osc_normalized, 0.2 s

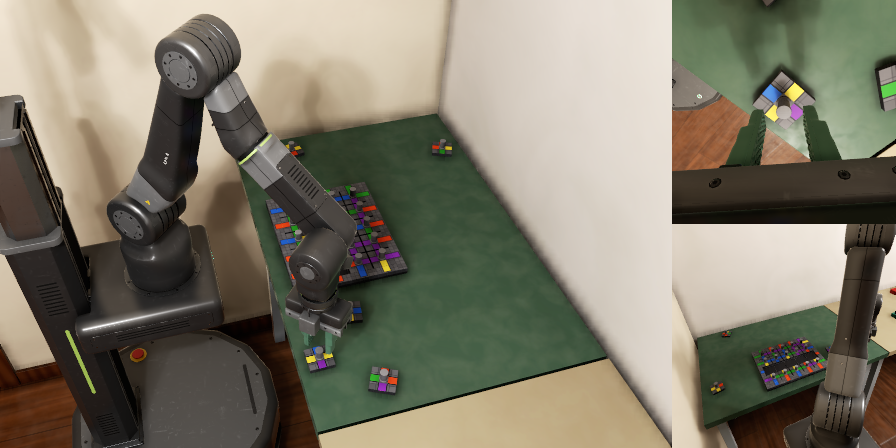R 327 -338 56, 0 0 -100, 73 -68 0, 34. Base. Camera 143 -1078 1079, 20 70 -69, 96 -28 0

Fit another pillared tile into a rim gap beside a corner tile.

[-0.004, -0.003, -0.110, 0.000, 0.000, 0.000, 0.49, 0.000, 0.000, 0.000]
